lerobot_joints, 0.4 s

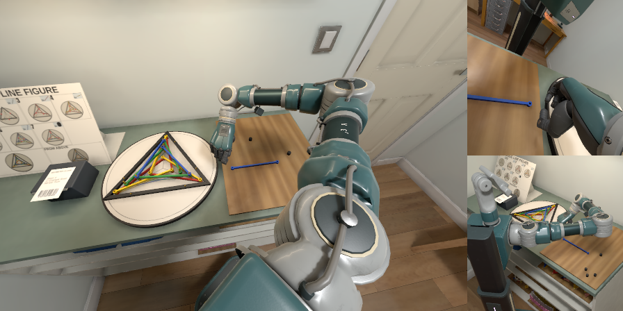R joints 91 77 -103 100 131 -87 -104, 378 -293 51, -6 9 -99, -50 86 11, 6, tips 18 32 107, 18 63 107, 6 43 74, -10 40 66, -22 39 59. Torso joints 624. Base. Head -45 51. Camera 106 -59 520, 44 -44 -78, -71 -71 0
{"j1.pos": 90.8, "j2.pos": 77.0, "j3.pos": -102.7, "j4.pos": 99.6, "j5.pos": 130.9, "j6.pos": -86.6, "j7.pos": -103.5, "grip.pos": 7, "thumb_x.pos": 17.5, "thumb_y.pos": 31.6, "thumb_z.pos": 106.7, "index_x.pos": 17.8, "index_y.pos": 62.8, "index_z.pos": 107.4, "middle_x.pos": 6.1, "middle_y.pos": 43.2, "middle_z.pos": 74.2, "ring_x.pos": -10.0, "ring_y.pos": 39.9, "ring_z.pos": 66.4, "little_x.pos": -21.6, "little_y.pos": 38.8, "little_z.pos": 59.1, "t1.pos": 624.5, "forward.pos": 0.0, "left.pos": 0.0, "turn_left.pos": 0.0, "pan.pos": -44.9, "tilt.pos": 51.1}

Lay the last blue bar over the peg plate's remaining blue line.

{"j1.pos": 88.6, "j2.pos": 85.0, "j3.pos": -102.6, "j4.pos": 101.8, "j5.pos": 123.8, "j6.pos": -99.1, "j7.pos": -120.6, "grip.pos": 7, "thumb_x.pos": 17.5, "thumb_y.pos": 31.7, "thumb_z.pos": 106.7, "index_x.pos": 17.8, "index_y.pos": 62.5, "index_z.pos": 107.2, "middle_x.pos": 6.1, "middle_y.pos": 43.4, "middle_z.pos": 74.5, "ring_x.pos": -10.0, "ring_y.pos": 39.9, "ring_z.pos": 66.5, "little_x.pos": -21.3, "little_y.pos": 38.7, "little_z.pos": 58.5, "t1.pos": 624.5, "forward.pos": -0.1, "left.pos": 0.1, "turn_left.pos": 0.0, "pan.pos": -44.8, "tilt.pos": 51.1}
